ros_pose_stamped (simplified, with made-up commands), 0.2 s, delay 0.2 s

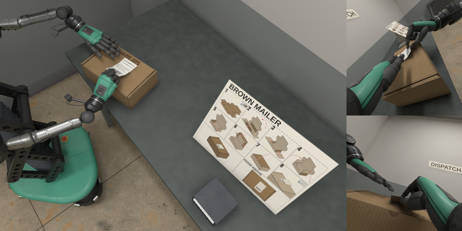R 490 -17 938, 58 71 -41, 46 13 88, 0, tips 15 44 124, 16 54 124, 6 45 63, -10 43 56, -22 41 51. L 468 129 907, 16 -19 -97, -62 74 -25, 30, tips 55 -104 74, 27 -143 97, 4 -154 102, -18 -145 97, -40 -123 85. Base. Camera 457 -738 1794, 20 44 -87, 93 -38 2
right_pose: {position: {x: 0.4905, y: -0.0174, z: 0.9381}, orientation: {x: 0.389, y: 0.743, z: 0.534, w: 0.109}}
right_gripper: {position: 0.0000}
right_thumb: {thumb_x: 0.0150, thumb_y: 0.0442, thumb_z: 0.1236}
right_index: {index_x: 0.0165, index_y: 0.0536, index_z: 0.1243}
right_middle: {middle_x: 0.0063, middle_y: 0.0451, middle_z: 0.0627}
right_ring: {ring_x: -0.0099, ring_y: 0.0429, ring_z: 0.0558}
right_little: {little_x: -0.0217, little_y: 0.0415, little_z: 0.0506}
left_pose: {position: {x: 0.4684, y: 0.1290, z: 0.9075}, orientation: {x: -0.338, y: 0.933, z: -0.120, w: 0.043}}
left_gripper: {position: 0.0297}
left_thumb: {thumb_x: 0.0554, thumb_y: -0.1036, thumb_z: 0.0741}
left_index: {index_x: 0.0266, index_y: -0.1431, index_z: 0.0966}
left_middle: {middle_x: 0.0044, middle_y: -0.1535, middle_z: 0.1018}
left_ring: {ring_x: -0.0176, ring_y: -0.1449, ring_z: 0.0974}
left_little: {little_x: -0.0398, little_y: -0.1227, little_z: 0.0850}
base: {forward: 0.0000, left: 0.0000, turn_left: 0.000}

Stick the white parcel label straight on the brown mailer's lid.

right_pose: {position: {x: 0.4921, y: -0.0196, z: 0.9404}, orientation: {x: 0.439, y: 0.699, z: 0.559, w: 0.079}}
right_thumb: {thumb_x: 0.0201, thumb_y: 0.0602, thumb_z: 0.1165}
right_index: {index_x: 0.0195, index_y: 0.0347, index_z: 0.1153}
right_ring: {ring_x: -0.0101, ring_y: 0.0432, ring_z: 0.0556}
right_little: {little_x: -0.0211, little_y: 0.0407, little_z: 0.0512}
left_gripper: {position: 0.0302}
left_thumb: {thumb_x: 0.0554, thumb_y: -0.1036, thumb_z: 0.0740}
left_index: {index_x: 0.0266, index_y: -0.1433, index_z: 0.0969}
left_middle: {middle_x: 0.0043, middle_y: -0.1537, middle_z: 0.1017}
left_ring: {ring_x: -0.0179, ring_y: -0.1443, ring_z: 0.0975}
base: {forward: 0.0000, left: -0.0001, turn_left: 0.000}
